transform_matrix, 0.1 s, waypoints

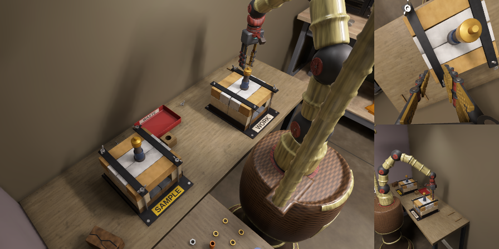R 510 -279 225, -1 1 -100, 32 95 0, 37. Base. Camera -110 685 981, 50 -45 -74, -67 -74 0
matrix: -0.947 0.320 -0.006 0.510 0.320 0.947 0.005 -0.279 0.007 0.003 -1.000 0.225; gripper: 0.037
base: 0.000 0.000 0.000

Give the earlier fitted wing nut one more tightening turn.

matrix: -1.000 0.010 0.007 0.568 0.010 1.000 0.006 -0.274 -0.007 0.006 -1.000 0.196
base: 0.000 0.000 0.001
